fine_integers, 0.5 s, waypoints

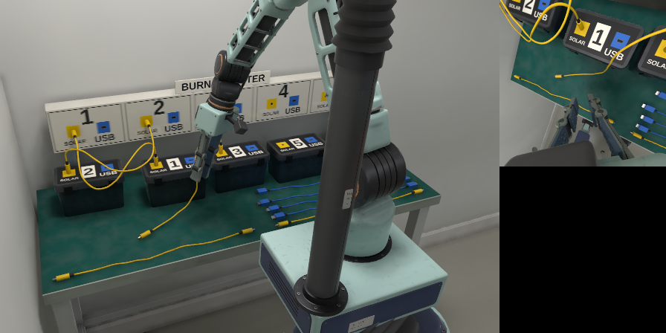R 433 178 168, 3 27 -96, 59 -78 -21, 24. Camera -530 473 795, 78 -35 -52, -39 -92 4
43312,17834,16829,-27416,-8881,-1629,2366

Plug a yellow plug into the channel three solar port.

44030,24429,15514,-21260,-16117,-587,2367
